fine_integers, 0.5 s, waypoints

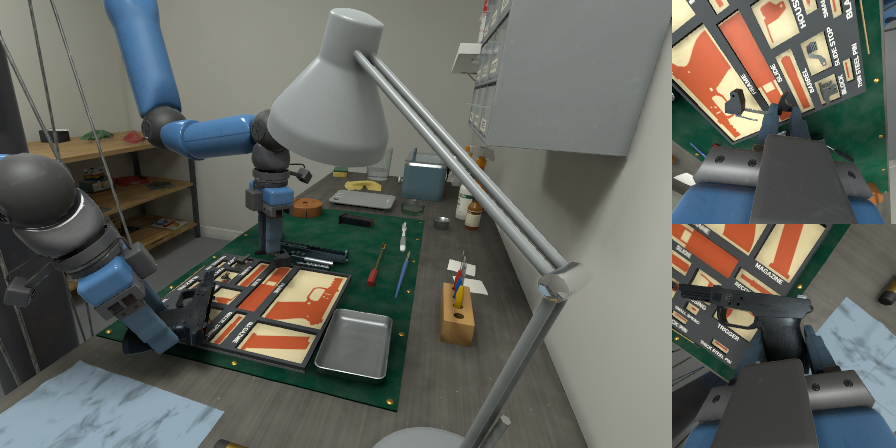R 441 -195 64, 32 32 -89, 70 -71 0, 55. L 470 86 77, -2 -3 -100, -80 60 0, 19. Base. Camera 765 -539 374, -23 91 -34, 96 26 5
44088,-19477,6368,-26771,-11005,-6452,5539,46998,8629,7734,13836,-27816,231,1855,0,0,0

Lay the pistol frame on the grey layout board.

50434,-10139,5909,-28208,-8033,-6840,4559,47960,17951,7905,15543,-27332,-11,0,-3,-16,-2
